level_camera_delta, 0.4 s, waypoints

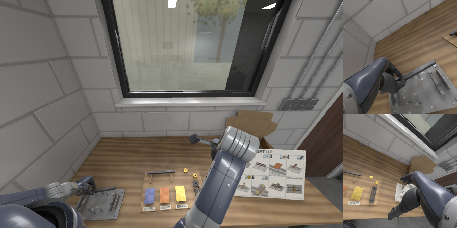R 176 404 308, 0 100 0, 31 0 95, 96, tips 15 -12 123, 21 106 124, 4 106 125, -13 107 122, -28 104 102. L -435 692 331, 13 99 0, 16 -2 -99, 0, tips 16 -36 124, 16 -57 126, 7 -45 63, -10 -43 56, -22 -41 51. Base. Camera 803, 0 51 86, 100 0 0

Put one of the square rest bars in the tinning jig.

R500500501 L500513500502516501499t504470486i507531485m500500500r500501500l500500500 B500500500
